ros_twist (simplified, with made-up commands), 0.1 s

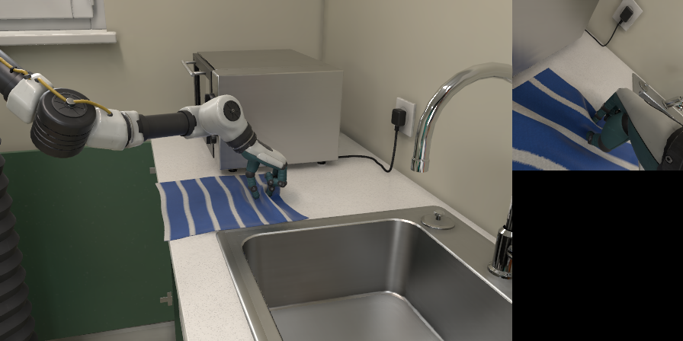R 414 -669 925, 1 0 -100, 69 -72 1, 12, tips 15 20 124, 17 50 125, 6 43 74, -10 40 66, -22 39 60. Camera -503 -1185 1377, 80 48 -35, 51 -86 0

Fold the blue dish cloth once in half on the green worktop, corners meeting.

twist: {linear: {x: 0.000, y: 0.000, z: 0.000}, angular: {x: 0.00, y: 0.00, z: 0.00}}
gripper: {position: 0.008}
thumb: {thumb_x: 0.001, thumb_y: 0.043, thumb_z: -0.002}
index: {index_x: 0.007, index_y: -0.010, index_z: -0.001}
middle: {middle_x: 0.000, middle_y: 0.000, middle_z: 0.000}
ring: {ring_x: 0.000, ring_y: 0.000, ring_z: 0.000}
little: {little_x: 0.000, little_y: 0.000, little_z: 0.000}
